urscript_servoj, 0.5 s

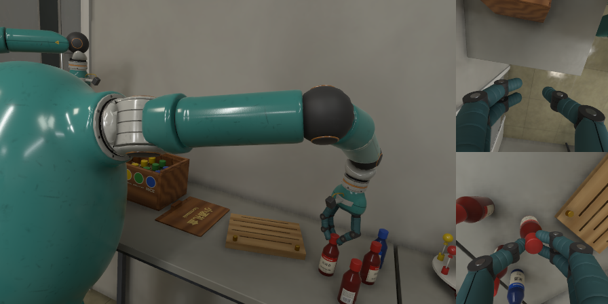R joints 80 104 -97 82 117 -64 -74, 370 -606 114, 5 8 -100, 49 87 10, 11, tips 0 -15 145, 12 13 147, -12 14 146. L joints 92 92 -66 114 -72 94 -128, 393 331 270, 0 -1 -100, -99 -12 0, 28, tips 0 23 145, 12 -22 147, -12 -22 146. Torso joints 477. Base. Camera -456 -618 541, 88 37 -29, 42 -90 12
servoj([1.3904, 1.8188, -1.6909, 1.4367, 2.0440, -1.1107, -1.2853]) # right
rq_move(233) # right
set_thumb([0.000, -0.015, 0.145]) # right
set_index([0.012, 0.013, 0.147]) # right
set_middle([-0.012, 0.014, 0.146]) # right
servoj([1.5994, 1.5986, -1.1544, 1.9857, -1.2598, 1.6339, -2.2427]) # left
rq_move(199) # left
set_thumb([0.000, 0.023, 0.145]) # left
set_index([0.012, -0.022, 0.147]) # left
set_middle([-0.012, -0.022, 0.146]) # left
set_torso([0.477])
set_base([0.000, 0.000, 0.0000])

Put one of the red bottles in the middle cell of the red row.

servoj([1.4847, 1.8838, -1.5837, 1.6401, 1.9400, -1.2291, -0.9502]) # right
rq_move(255) # right
set_thumb([0.000, 0.001, 0.138]) # right
set_index([0.012, 0.001, 0.142]) # right
set_middle([-0.012, 0.001, 0.142]) # right
rq_move(198) # left
set_index([0.012, -0.021, 0.147]) # left
set_middle([-0.012, -0.021, 0.146]) # left
